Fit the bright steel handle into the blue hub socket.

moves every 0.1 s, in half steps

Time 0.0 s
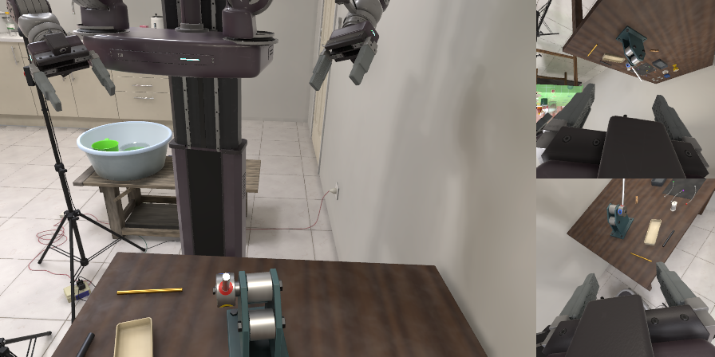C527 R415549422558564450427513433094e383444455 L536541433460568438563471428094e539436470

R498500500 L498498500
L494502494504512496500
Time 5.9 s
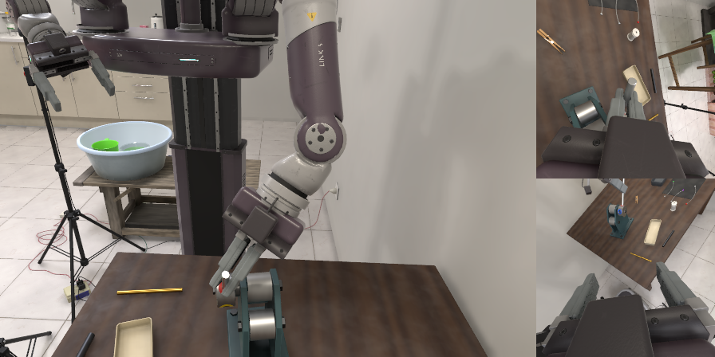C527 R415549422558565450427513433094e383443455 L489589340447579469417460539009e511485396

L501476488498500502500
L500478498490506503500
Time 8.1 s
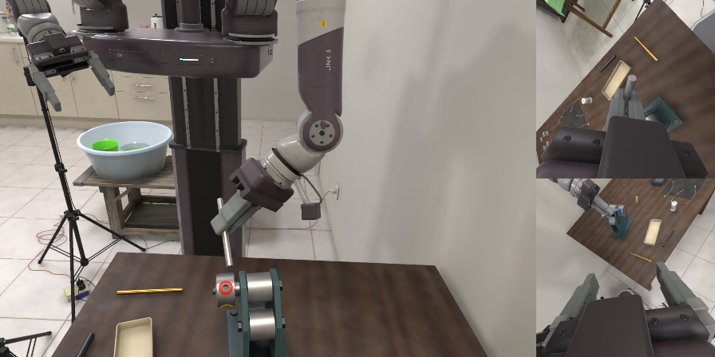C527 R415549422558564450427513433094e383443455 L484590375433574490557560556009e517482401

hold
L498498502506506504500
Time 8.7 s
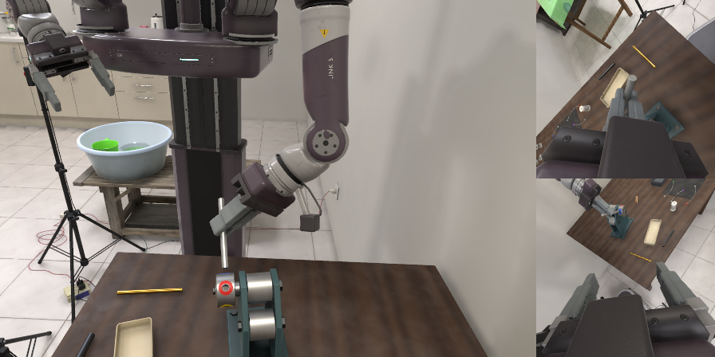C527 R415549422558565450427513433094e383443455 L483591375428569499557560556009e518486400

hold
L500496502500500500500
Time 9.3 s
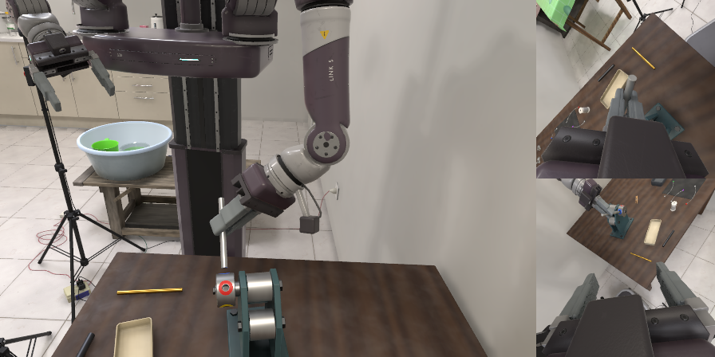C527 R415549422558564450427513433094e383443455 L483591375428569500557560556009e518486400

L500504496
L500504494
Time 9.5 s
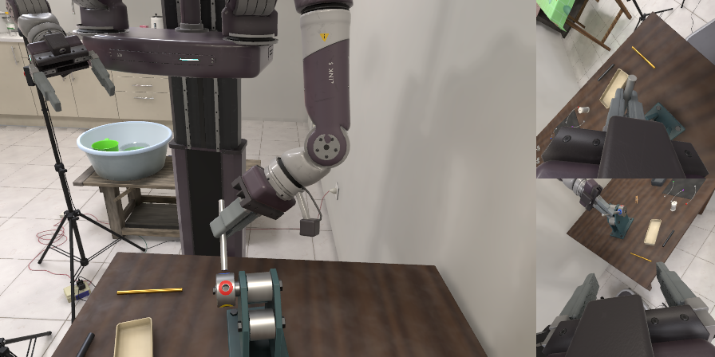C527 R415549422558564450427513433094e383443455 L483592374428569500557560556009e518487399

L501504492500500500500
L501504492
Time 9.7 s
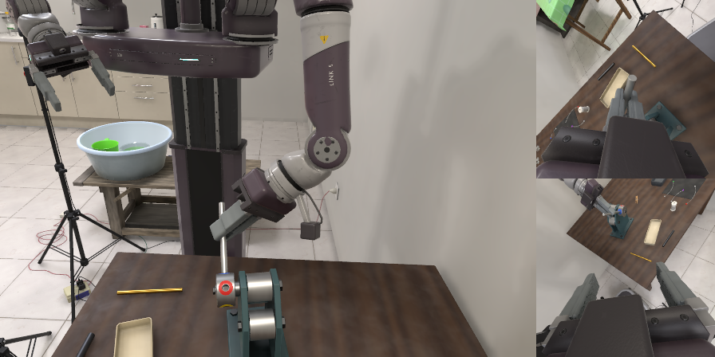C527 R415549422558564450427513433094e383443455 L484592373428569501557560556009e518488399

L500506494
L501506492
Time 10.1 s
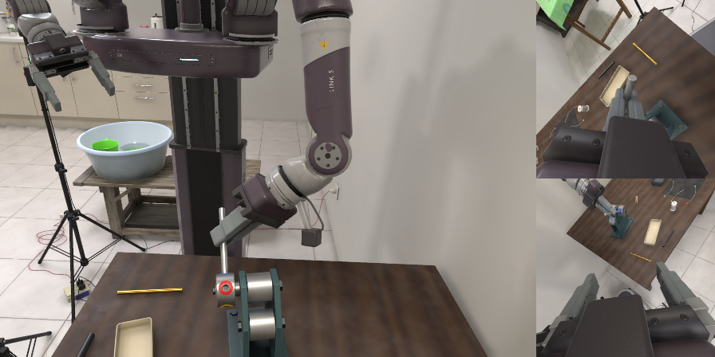C527 R415549422558565450427513433094e383443455 L484594371428569500557560556009e518490399

L500506494
L500506494
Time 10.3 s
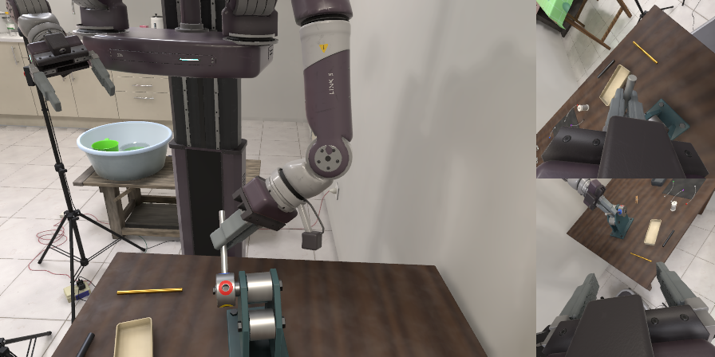C527 R415549422558564450427513433094e383443455 L484595370428569500557560556009e517491398

L500504494
hold
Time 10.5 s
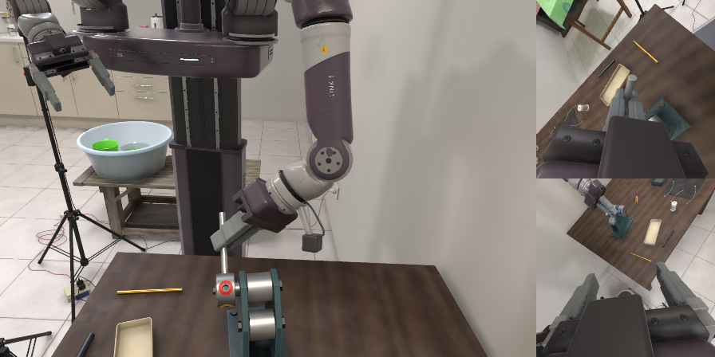C527 R415549422558564450427513433094e383443455 L484595370428569500557560556009e518492398

L498500498
hold
hold
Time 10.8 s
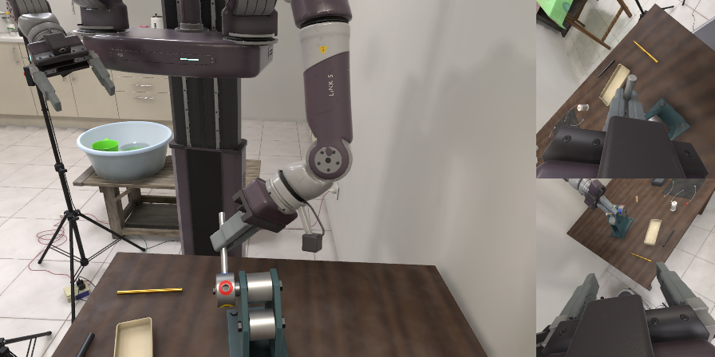C527 R415549422558564450427513433094e383444455 L484595370428569500557560556009e517492398

L500498500
hold
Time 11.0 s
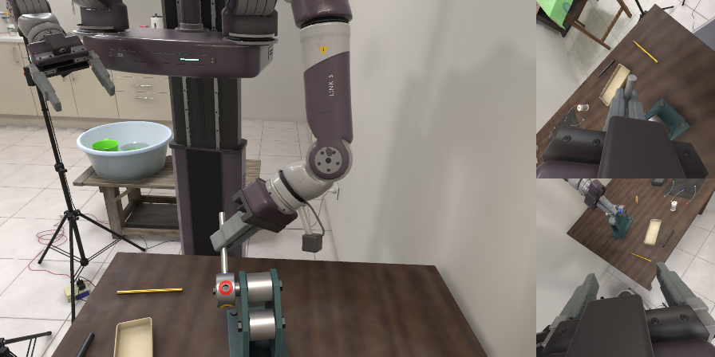C527 R415549422558564450427513433094e383444455 L484595370428569501557560556009e517492398

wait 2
L500498502
hold
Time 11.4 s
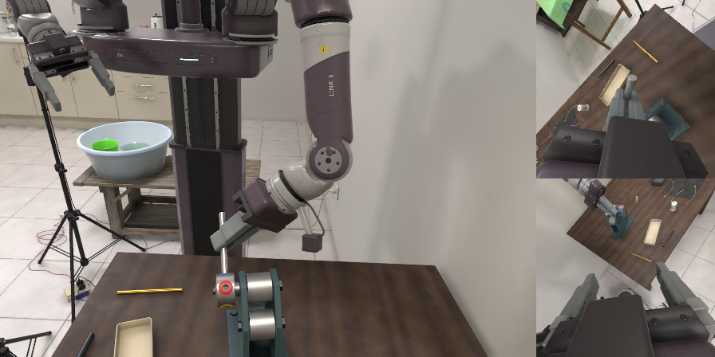C527 R415549422558564450427513433094e383444455 L484595370428569500557560556009e517492398

hold
hold
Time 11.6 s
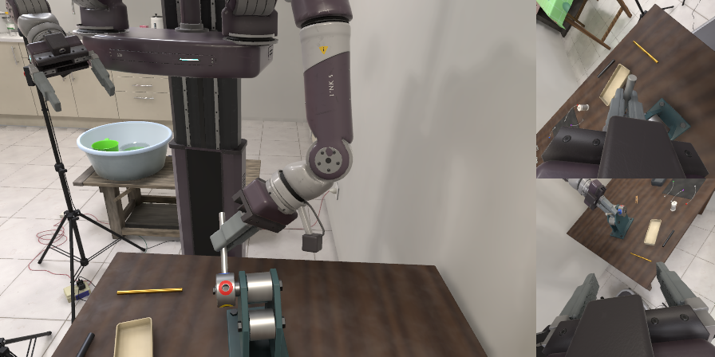C527 R415549422558564450427513433094e383444455 L484595370428569500557560556009e517492398

L500498502500500500530
hold
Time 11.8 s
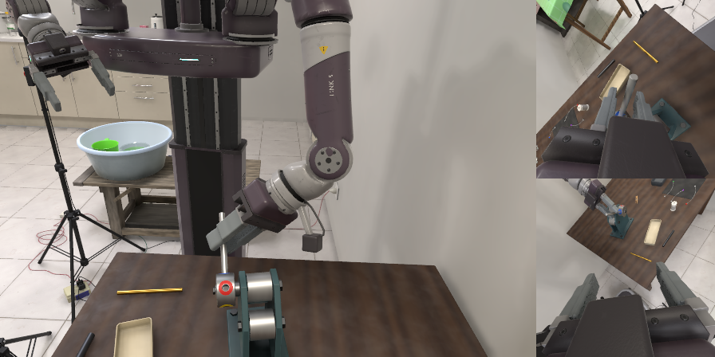C527 R415549422558564450427513433094e383443455 L484595370428569501557560556039e518492398

hold
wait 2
L502496502
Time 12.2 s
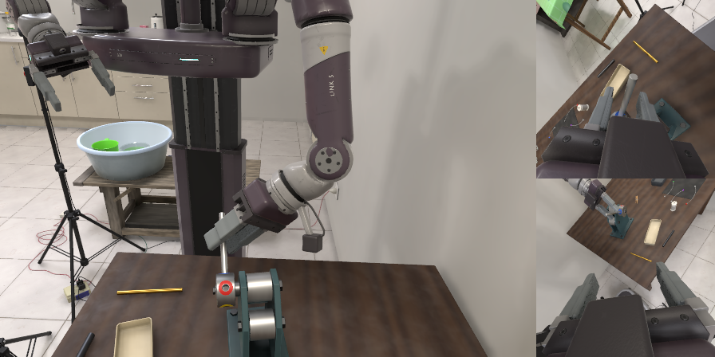C527 R415549422558564450427513433094e383443455 L484595370428569500557560556039e518492398

L506492500
L518480501
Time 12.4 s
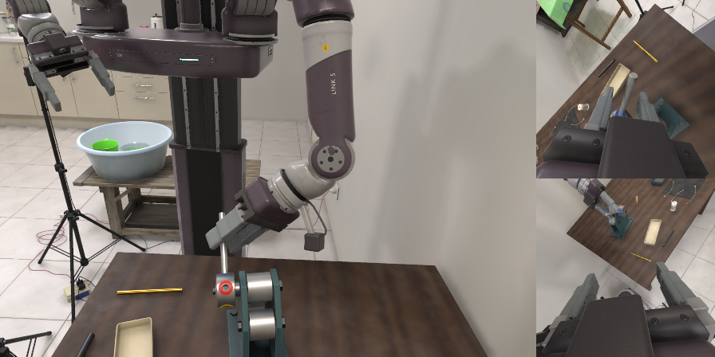C527 R415549422558564450427513433094e383443455 L485594370428569500557560556039e518492398

L530466502500500500540
L544452505500500500540
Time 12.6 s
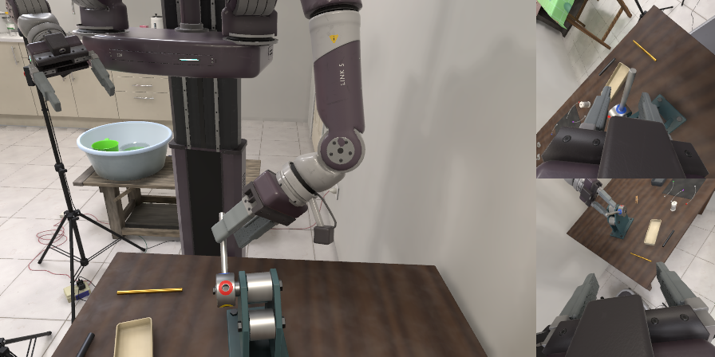C527 R415549422558564450427513433094e383443455 L488591370428569500557560556046e520489399

L554442506500500500540
L554438506500502500517
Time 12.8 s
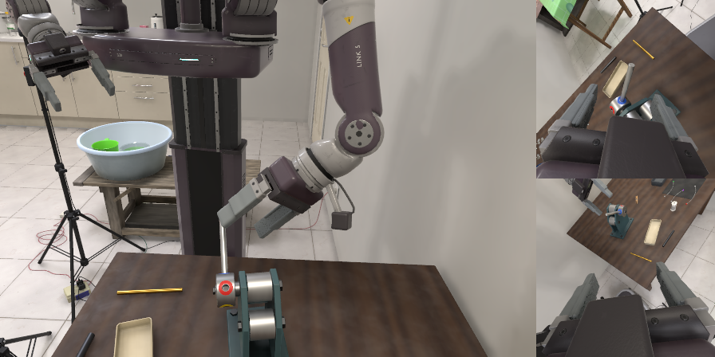C527 R415549422558564450427513433094e383444455 L493585370428569500557560556086e523484401

L548438508
L536448507
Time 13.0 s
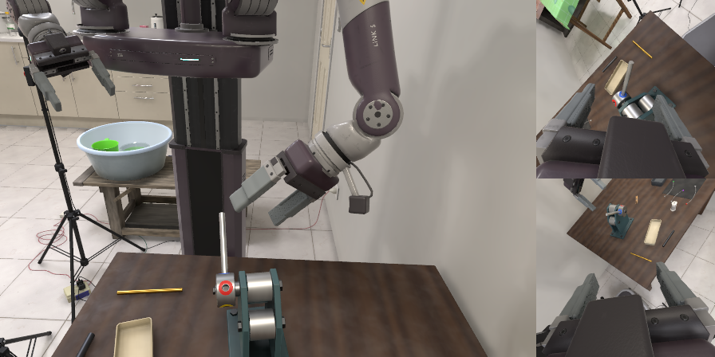C527 R415549422558564450427513433094e383444455 L499579371428569500557560556094e526480403

L524460506
L512476505
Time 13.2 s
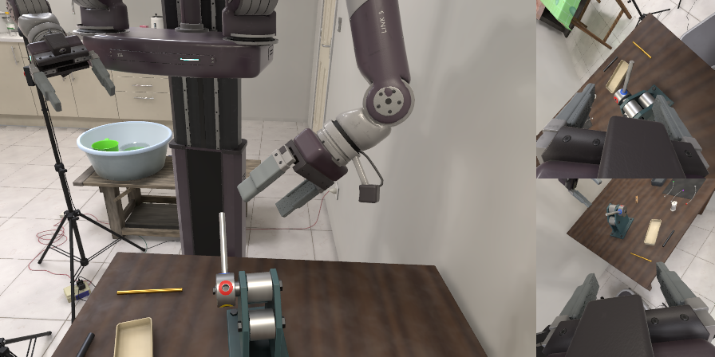C527 R415549422558564450427513433094e383444455 L502575371428569500557560556094e527476405

hold
hold
hold
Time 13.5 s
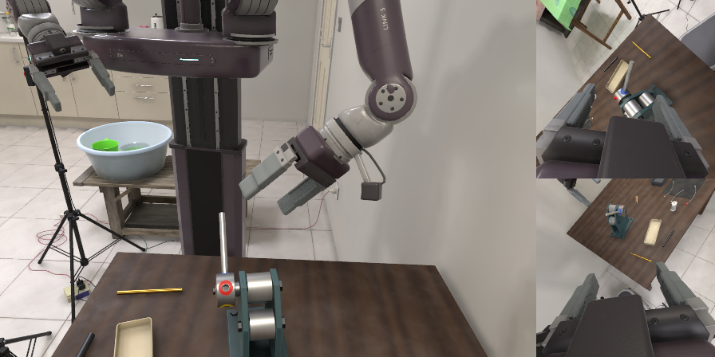C527 R415549422558564450427513433094e383444455 L502574371428569501558560556094e528476405

L498496504
hold
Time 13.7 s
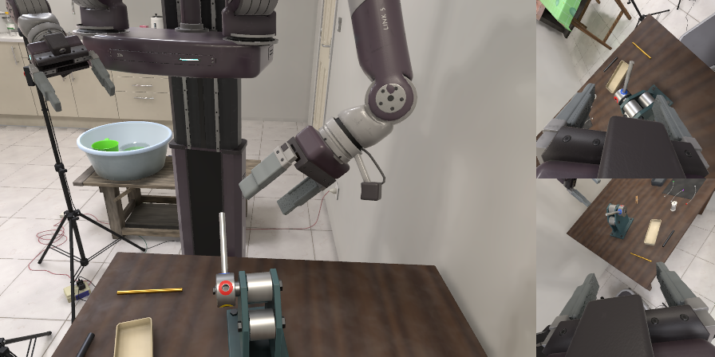C527 R415549422558565450427513433094e383444455 L502574371428569501558560556094e528476405

hold
hold
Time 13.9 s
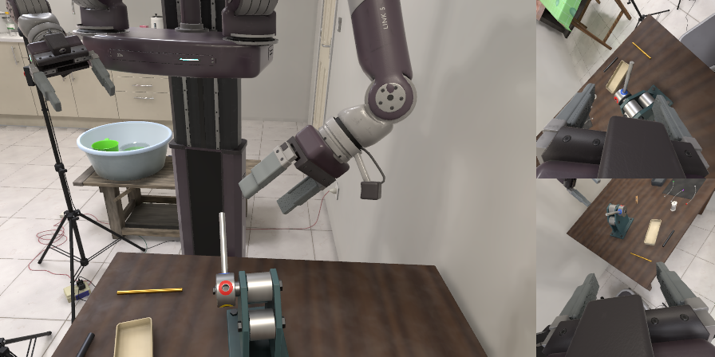C527 R415549422558564450427513433094e383443455 L502574371428569501558560556094e528476405

hold
hold
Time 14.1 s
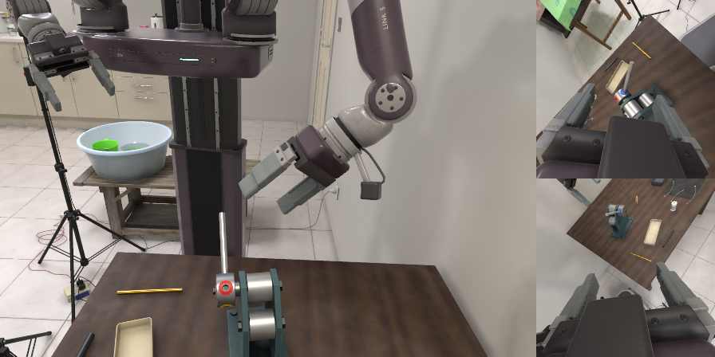C527 R415549422558564450427513433094e383443455 L502574371428569501558560556094e528476405

hold
hold
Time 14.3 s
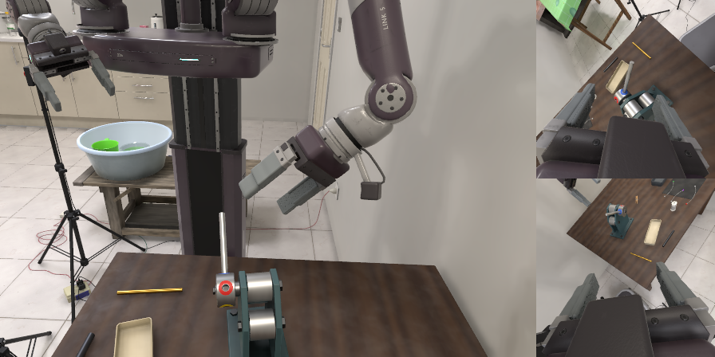C527 R415549422558565450427513433094e383444455 L502574371428569501558560556094e528476405

hold
hold
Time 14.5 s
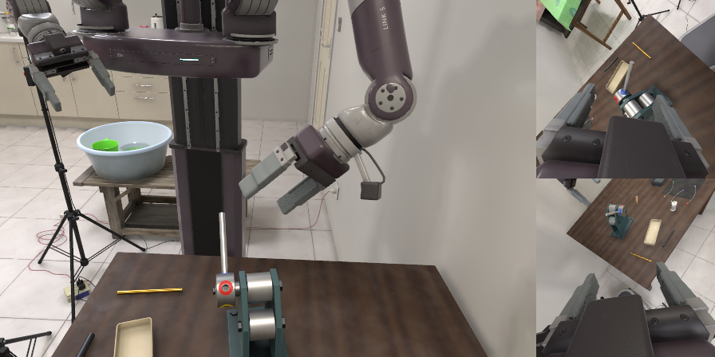C527 R415549422558565450427513433094e383444455 L502574371428569501558560556094e528476405

done
